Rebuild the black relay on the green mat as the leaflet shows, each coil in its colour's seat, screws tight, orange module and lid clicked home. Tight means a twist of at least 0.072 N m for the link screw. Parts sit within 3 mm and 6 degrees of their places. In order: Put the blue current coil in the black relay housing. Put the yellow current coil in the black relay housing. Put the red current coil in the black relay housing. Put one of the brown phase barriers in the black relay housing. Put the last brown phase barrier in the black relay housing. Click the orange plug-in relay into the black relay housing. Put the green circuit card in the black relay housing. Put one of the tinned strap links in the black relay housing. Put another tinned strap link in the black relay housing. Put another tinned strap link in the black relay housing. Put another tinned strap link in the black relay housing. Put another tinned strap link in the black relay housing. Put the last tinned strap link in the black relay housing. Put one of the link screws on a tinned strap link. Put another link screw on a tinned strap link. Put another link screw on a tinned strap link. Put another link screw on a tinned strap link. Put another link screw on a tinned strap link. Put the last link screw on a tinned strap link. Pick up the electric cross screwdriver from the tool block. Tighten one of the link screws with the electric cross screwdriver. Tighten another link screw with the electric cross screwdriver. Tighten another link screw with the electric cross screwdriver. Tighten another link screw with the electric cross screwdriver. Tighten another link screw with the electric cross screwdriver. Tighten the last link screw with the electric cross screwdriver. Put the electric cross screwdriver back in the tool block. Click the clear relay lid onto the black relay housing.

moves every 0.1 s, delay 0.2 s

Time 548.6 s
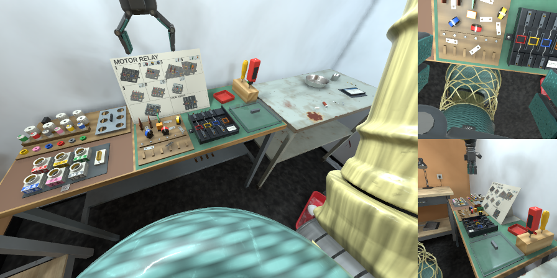C548 R458534371501600500598500522112e566467319

hold
R497506499500501500500
R492515497500503500460
R486526495500506500460
R481535494500510500460e482501503
R479541494500513500460e477501504
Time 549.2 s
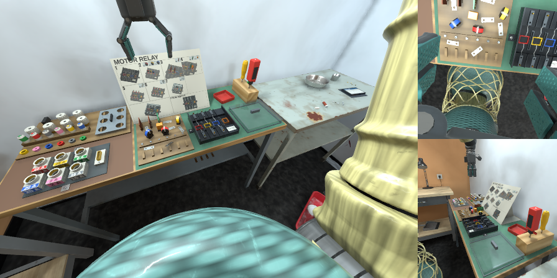C548 R455540370501600499599500517078e563467319

R478544494500514500474e474501503
R478544492500514501500e472501502
R478544492500514501500e471502502
R478544493501514501500e469503502
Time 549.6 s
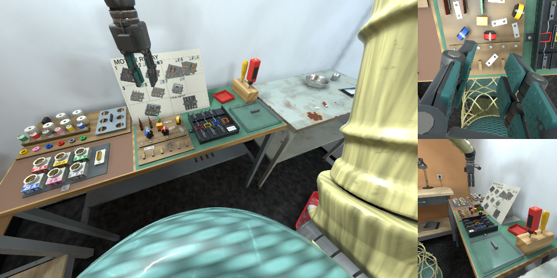C548 R446559367501600499600499497036e551468321

R477544493501515500500e467505502
R478544492500515500500
R479544493500514501500
R482541495500512501500
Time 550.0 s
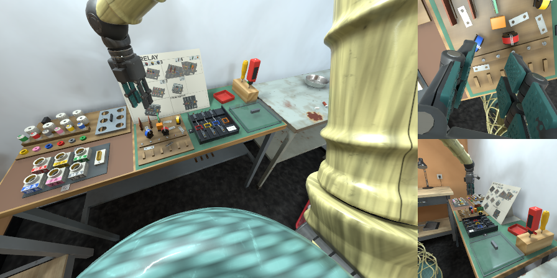C548 R436578364501600499597499475036e537470322

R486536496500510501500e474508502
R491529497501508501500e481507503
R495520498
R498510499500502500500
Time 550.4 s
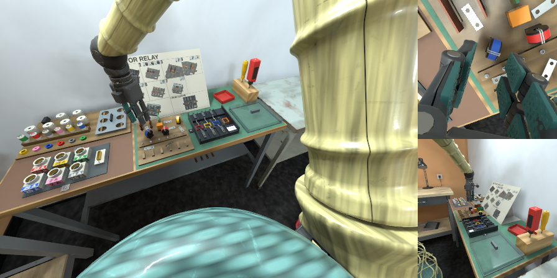C548 R430594362500600500592500460036e524473322

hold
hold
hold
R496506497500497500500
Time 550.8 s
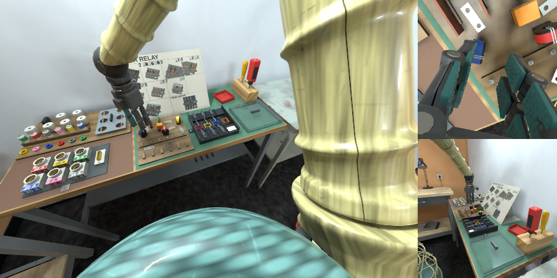C548 R429597362500600500591500458036e523474323

R491513495500495500500
R489517495500495500500
R489518495501495500500
R494516497
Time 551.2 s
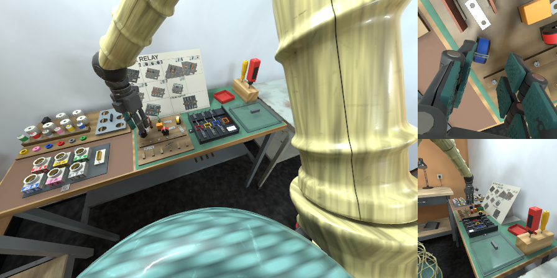C548 R426602360500600500593499463036e519476324

R498515498500499500500
R500512500e498506507
R500510500
R500507500
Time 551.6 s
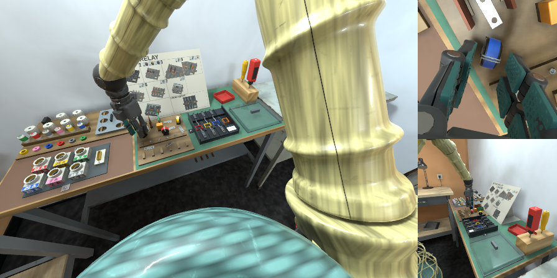C548 R425608360501600500594499466036e516478325

R500504499
R500502500
hold
hold
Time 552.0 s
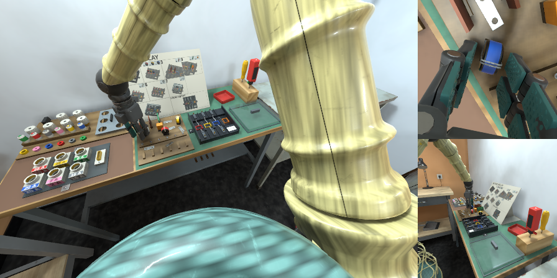C548 R425610359501600500594500466036e515480327

R500499500500500500464
hold
hold
hold
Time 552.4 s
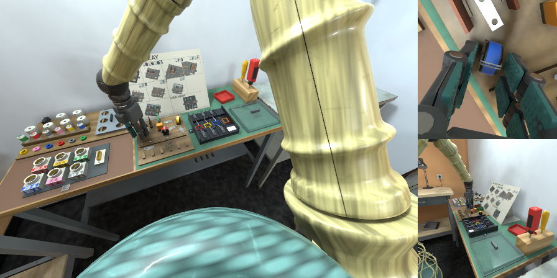C548 R425610360500600500594500466024e515480327

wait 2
R500495499
R501489500
R507479502500503500500
R517473505500506500500
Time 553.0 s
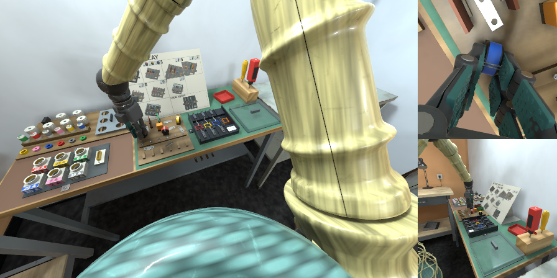C548 R425609359500600500594500466017e516479326

R533474509500510500500e531483491
R545481513500513500500e537484492
R552488515499515500500e538485492
R554493516499516500500e535487491
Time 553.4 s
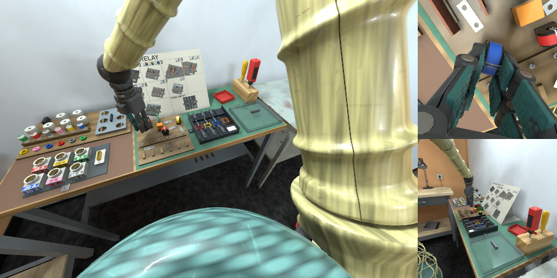C548 R435599363500600500590500455017e528472322

R554497516500516499500e532489491
R555499516500515499500e531491492
R554499516500515499500e530491491
R554500515500516499500e529492491
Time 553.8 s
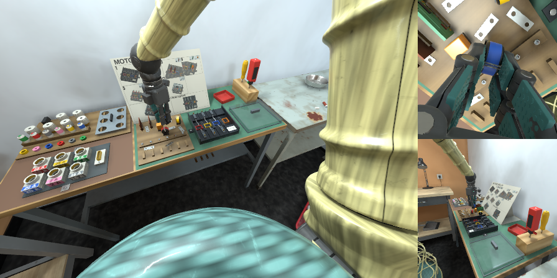C548 R459596369500600500577500436017e544467319

R554500516500516499500e528493491
R554501516500515499500e527495491
R554503516500515499500e525496492
R552507515501515499500e522498495
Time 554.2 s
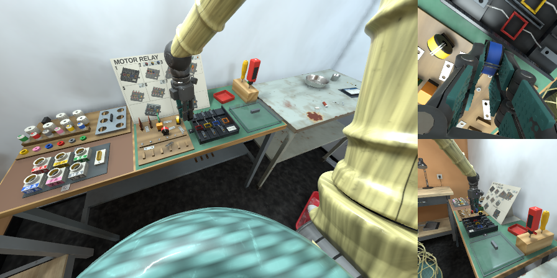C548 R482597376499600499560500420017e557465315

R545513513501513499500
R537518510500511499500
R522518507500507499500
R510516504500503499500
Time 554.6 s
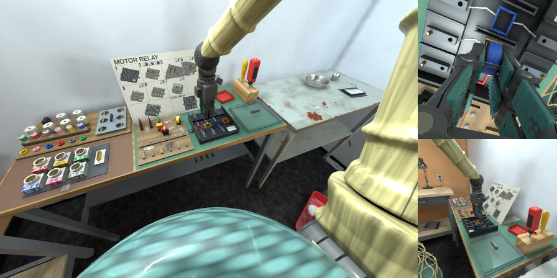C548 R503601382499600500542500409017e565465315

R502509501
hold
R500500499
hold
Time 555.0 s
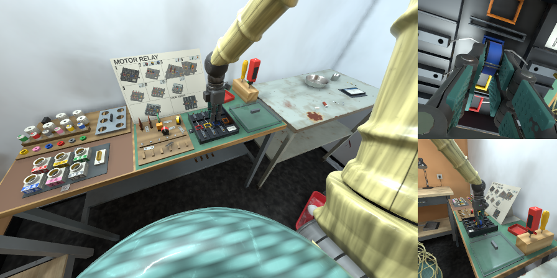C548 R508607384500600499537499407017e564466317

hold
R499503499
R498506498
R498507499500501499500
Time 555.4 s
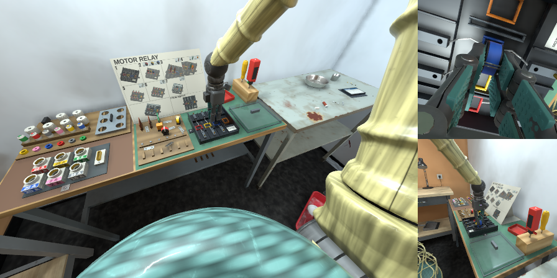C548 R508607384500600499537499407017e563466317

R499506500
R500505500
R501504500
R500503500
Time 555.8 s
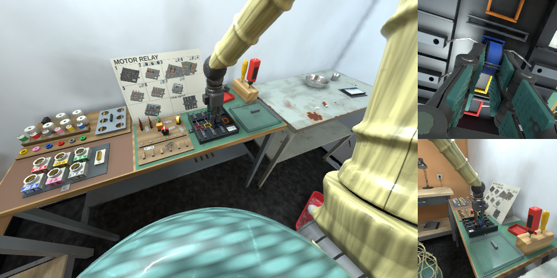C548 R507610383501600499536499407017e561466318

hold
hold
R500500500500500500510
R500500500500500500508
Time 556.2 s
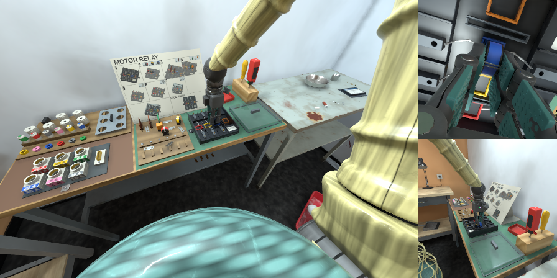C548 R507611383501600499536499407017e560467319

hold
hold
R500498499e505500499
R500494499
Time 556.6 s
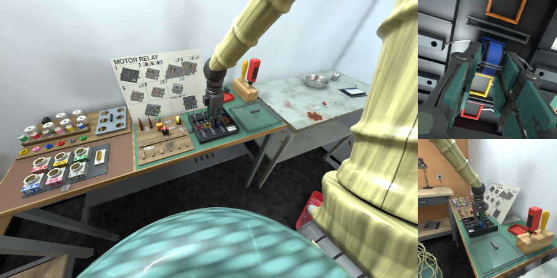C548 R507611383501600499536499407025e560467319

R500488500
R499483500
R496482500500497500500
R491482500500491500500
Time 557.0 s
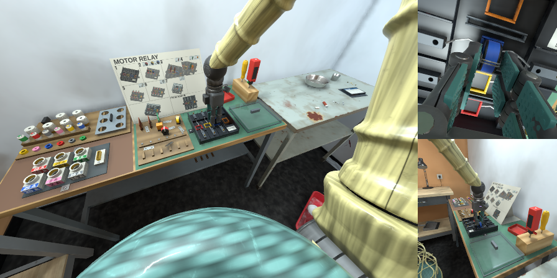C548 R507608383501600499536499407025e562466317

R485485501500487500511
R480489502500484500500e505504507
R477494502500482500500e504507512
R477498502500482500500
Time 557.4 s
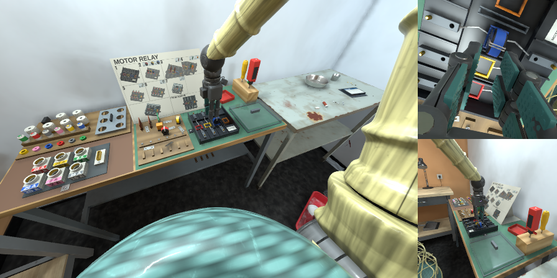C548 R503600384501600500550499413034e565465316

R476499501500482500500
R476499501500481501500
R476500501500481501500
R476500502500482500500e497510515
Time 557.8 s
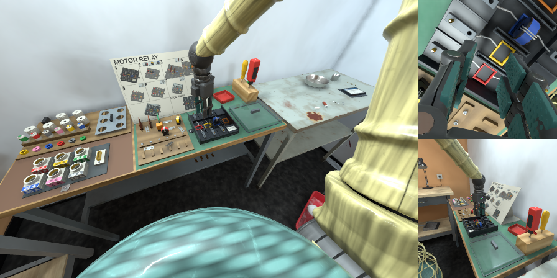C548 R493599384501600500571499430036e564469321

R476500501500482500500
R476500502500482501500
R477500501500482501500
R477500501500482500500
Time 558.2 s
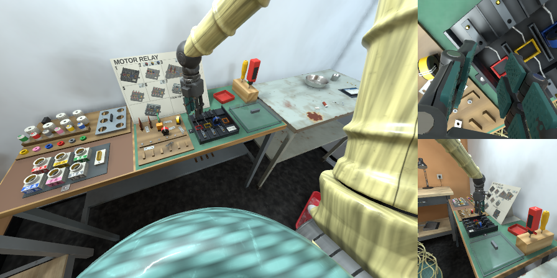C548 R482599385501600500588499453036e562473327

R476500501500482500500
R476502501500482500500e493513515
R478503502500483500500
R481504501500485500500
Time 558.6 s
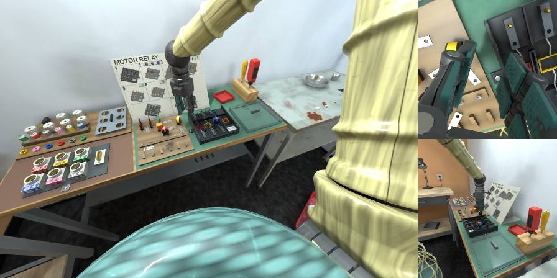C548 R473599386501600500597499475036e559476331

R484506501500488501500
R488508500500491501500
R494508500500495500500
R498504500
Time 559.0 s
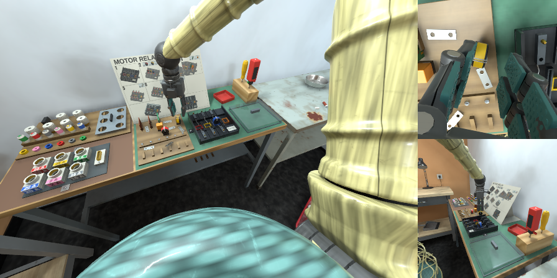C548 R464601386500600500600500499036e555482338

hold
hold
R500500500
R499505499
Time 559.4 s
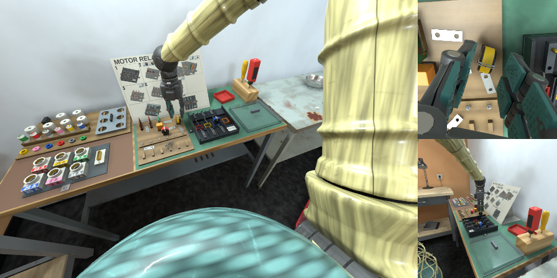C548 R463603386501600500600499502036e554482338

R499513499500499501500
R500517499e500508508
R501515499
R500510499
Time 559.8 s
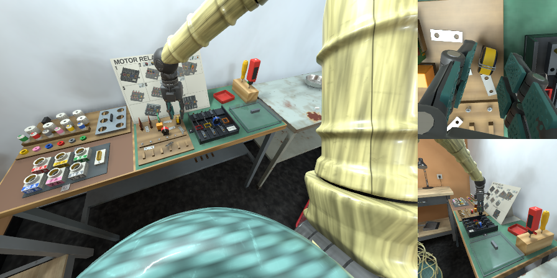C548 R463606386500600500600500503036e553484340

R499505499
R500502500
hold
R500500500500500500464
